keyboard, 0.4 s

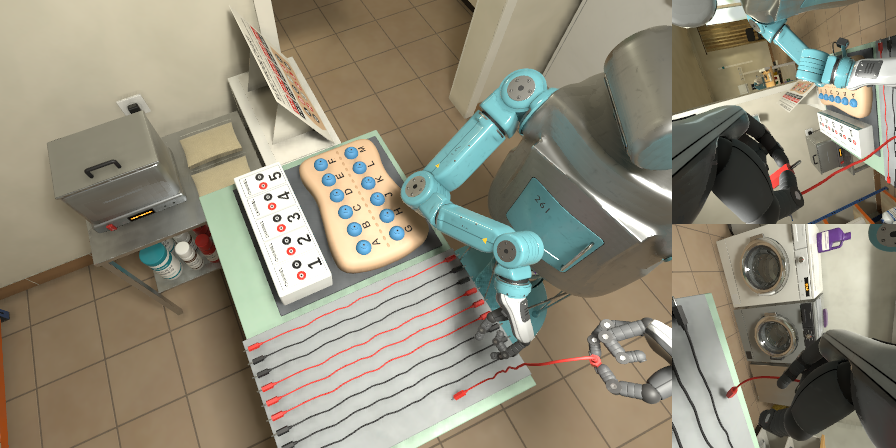R 287 877 152, -50 80 -33, 54 -1 -84, 17, tips 15 24 125, 16 69 125, 6 44 74. L 313 569 77, -84 54 -6, 7 0 -100, 1, tips 18 -34 106, 19 -56 108, 6 -45 64. Base. Camera 1896, -3 89 45, 100 3 0

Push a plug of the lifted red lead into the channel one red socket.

R> f22 s31 L> a14 r24 s6 x1 index 0 0 -1
